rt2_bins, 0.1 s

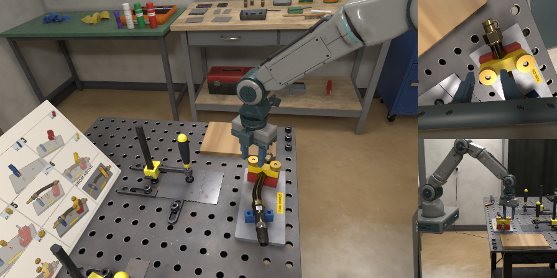R 583 -58 91, 0 0 -100, -97 23 0, 42. Base. Camera 391 491 626, 40 -67 -62, -89 -46 -8

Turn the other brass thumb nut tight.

0 128 128 128 127 127 139 157 128 128 128
